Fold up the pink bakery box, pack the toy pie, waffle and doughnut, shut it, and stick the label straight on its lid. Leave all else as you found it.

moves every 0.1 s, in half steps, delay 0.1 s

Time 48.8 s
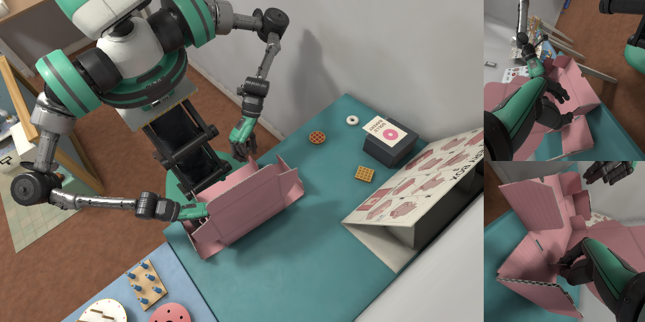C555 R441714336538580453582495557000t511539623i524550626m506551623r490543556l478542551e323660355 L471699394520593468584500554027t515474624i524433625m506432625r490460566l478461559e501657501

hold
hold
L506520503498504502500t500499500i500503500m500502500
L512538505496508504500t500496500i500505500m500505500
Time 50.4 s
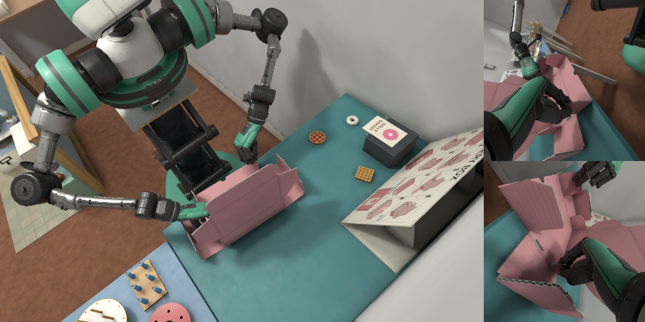C555 R441714336538580453582495557000t511540623i524550626m506551623r490543556l478542551e323660355 L472708395517593466586503551001t515464625i524448626m506448626r490460566l478461559e500658503

L505512492508500505500t505463480i494520490m498517489r500500497
L511508483521498512500t505462478i493520489m498517489l501499497e504516455
L518504474534498521500i493520490r500500497e506522429
L519504468540500525500m498516490r500500497l501500498
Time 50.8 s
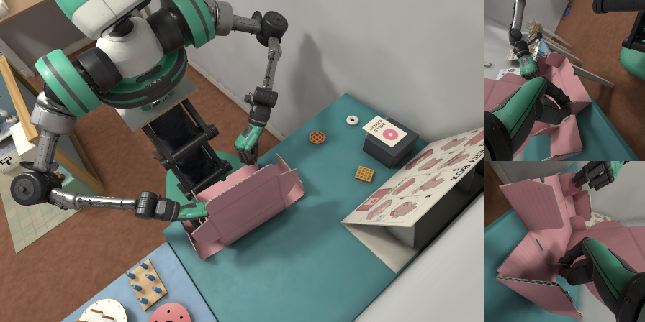C555 R441714336538580453582495557000t511540623i524550626m506551623r490543556l478542551e323660355 L473708394513595473586503552000t515462624i524450625m506450624r490460563l479460557e500660499

L519504468542500525500l500500498
L521506468536500523500t505464480r500500497l500500498
R500512498502500504500 L523510468530500522500
L523516468520500520500m498518490r500499497l500499498
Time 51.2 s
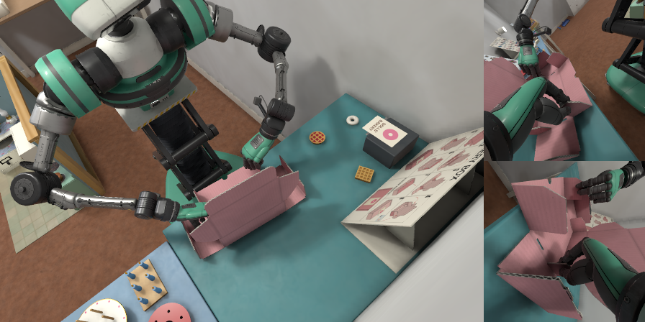C555 R441714336538580453582495557000t512540623i524550626m506551623r490543556l478542551e323660355 L476707389495600500585505552000t516460623i525450626m506448624r490460560l479460554e501664481

L523522468510500519500
L521528468500504520500
L521532468494508523500t505464480m498519489r500499499l500499498
L521536468492508523500
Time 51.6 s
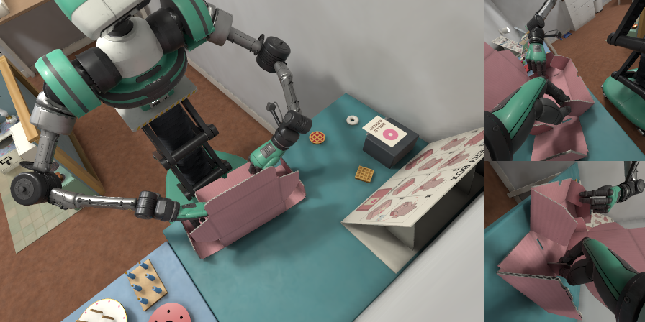C555 R441714336537580453582495557000t512540623i524550626m506551623r490543556l478542551e323660355 L479706383479598507585514551000t516460623i525449626m507448625r490459558l478459552e499665470

L519540468490508521500
L516542471489504517500t503466480i492522489r499499499
L510544475491502513500
L505544486493500509500
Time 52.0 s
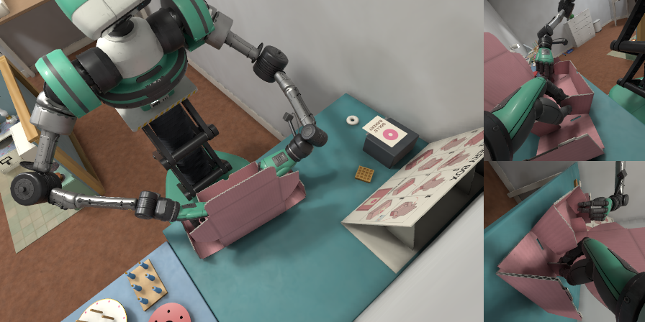C555 R441714336537580453582495557000t512540623i524550626m506551623r490543556l478542551e323660355 L483709376465594503584530546000t519459623i525448626m506448626r490458557l478458551e496666461

L498544494
L494542500
L492538505
L493534507
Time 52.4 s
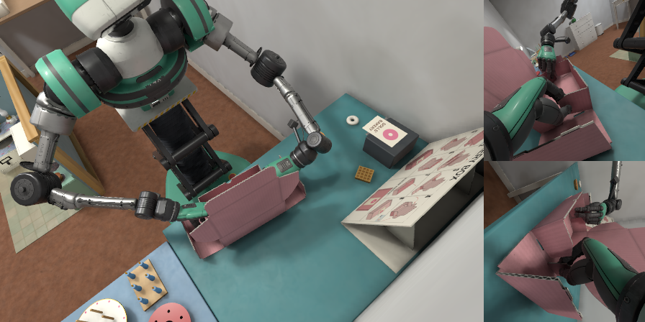C555 R441714336537580453582495557000t512540623i524550626m506551623r490543556l478542551e323660355 L484713373463593501583533545000t519459622i525448626m506448626r490458556l478458551e494667457

L493532509
R500510498
hold
hold
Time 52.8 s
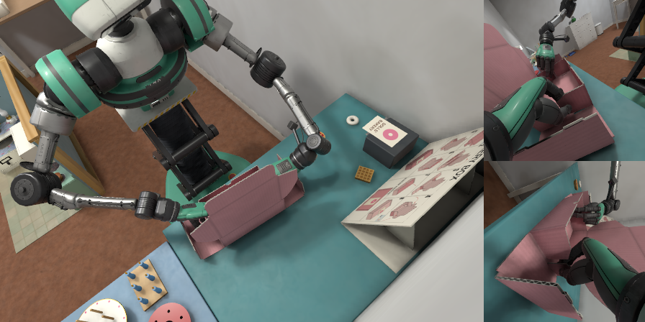C555 R441714336537580453582495557000t512540623i524550626m506552623r490543556l478542551e323660355 L484714374463593501583533545000t519459622i525448626m506448626r490458556l478458551e494667457

R500500500502504502500t513532483i495484492m499487493
R498492502502508502500t505512496i498494498m500495498
R498492502t499500500i499500500m499500500
R500496502500502502500t499499500i499501500m499501500
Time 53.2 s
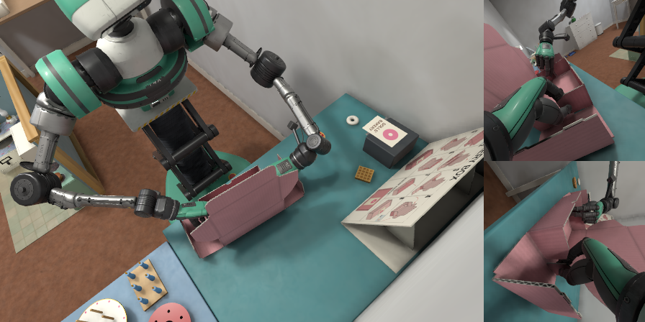C555 R440713337536580452584495554000t512539624i525551626m507552624r490543556l478542551e323660355 L484715374463593501583533545000t519458622i525448626m506448626r490458556l478458551e494667457

R500496500500498502500t500499500i500502500m500501500
R496486502500494502500t501499499i500506501m500502499
R483448515502496500500t502496499i500509500m500506500r500499501l500499501
R470410529508506497500t503489500i501517498m500513501r500499502l500498504
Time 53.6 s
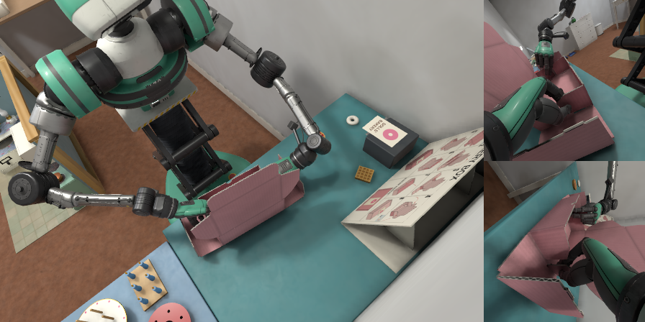C555 R439710338536581453583496556002t511536624i523551626m506554623r490543556l478542551e322659355 L484715374462593500583534545000t519458622i525448626m506447626r490458556l478458550e494667457

R459410517527532492500t503484501i500519499m500518502r500498506l500499503e446444504
R453430496547556484500t502483501i500519500m500520502r500499504l501498503
R454444480556568479500i500513501m500513501r500499507l501499504
R454452478558570479500m500506500l501499504
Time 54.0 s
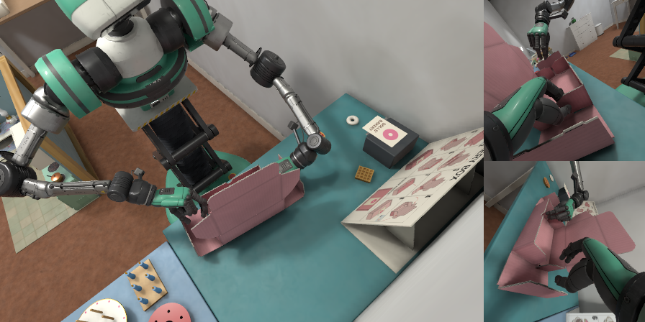C555 R430693340531588464594478528040t514519624i523573626m506575625r490541561l478539555e312648356 L484715374462593500583534545000t519458622i525448626m506447626r490458556l478458550e493667457

R454454478558570479500
R454456478559572481500l500500502
R458462477559572481500
R464472479559572483500
